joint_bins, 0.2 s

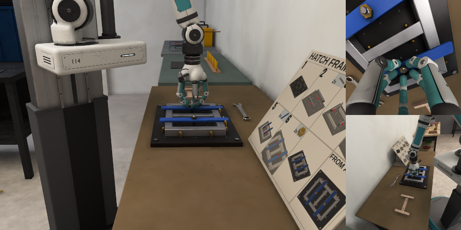R joints -57 31 128 0 21 -92, 273 337 925, 0 0 -100, -85 52 0, 29, tips 0 -23 147, 21 -7 146, 13 18 147, -13 18 147, -21 -7 147. Torso joints 791. Base. Camera 1029 -380 1255, -72 60 -34, 64 77 -1

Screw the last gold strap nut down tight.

128 128 128 128 129 49 47 128 128 128 128 128 128 128 128 128 128 128 128 128 128 128 128 128 128 128
